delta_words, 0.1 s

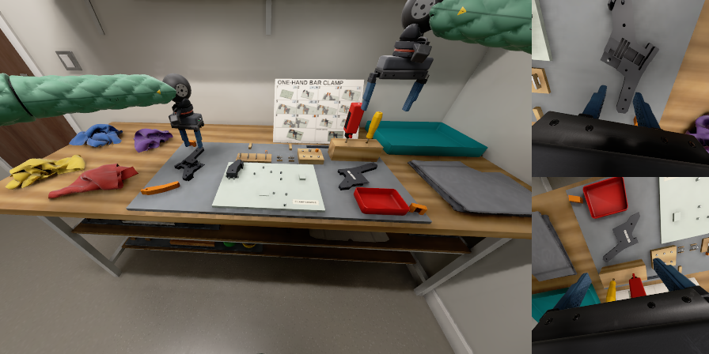R 352 165 535, 0 100 0, -100 0 5, 110. L -296 351 648, 1 100 0, -98 1 20, 48. Base. Head 3 38. Camera 435, 0 63 78, 100 0 0

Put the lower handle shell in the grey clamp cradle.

R right 0 L left 18 down 9 away 14 cw 1 B500500500
